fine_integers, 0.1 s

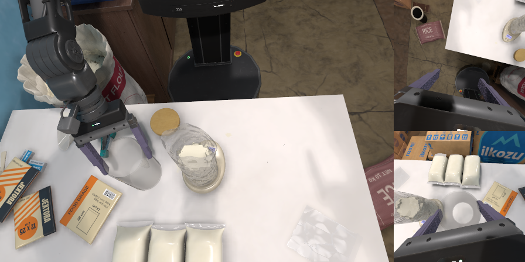R 732 -167 185, 43 16 -89, 34 -94 0, 99. L 402 320 367, 0 0 -100, 0 -100 0, 110. Camera 886 70 689, -40 -13 -91, -2 99 -13
73196,-16720,18459,-29222,-5173,-7188,9856,40172,32009,36695,-31414,4,8,11000

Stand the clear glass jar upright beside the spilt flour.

75661,-15469,15987,-29229,-5151,-7343,8600,40172,32052,36679,-31419,3,13,11000
